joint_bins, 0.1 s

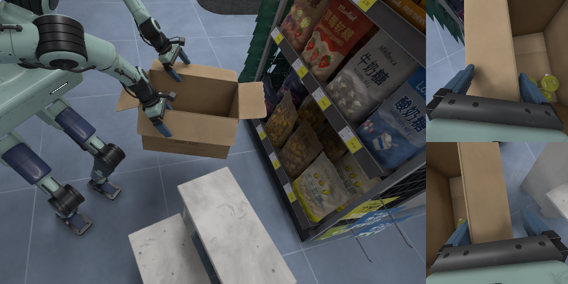R joints -45 91 9 75 73 -39 110, 249 299 491, 44 20 -87, 46 -89 3, 94. L joints 115 71 60 111 18 -23 59, 128 573 510, 50 31 -81, 20 -95 -23, 94. Torso joints 193. Camera 620 -229 1259, -20 57 -80, 86 48 13

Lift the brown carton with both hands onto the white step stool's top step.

128 119 131 134 136 123 124 255 127 116 130 131 135 134 129 254 128
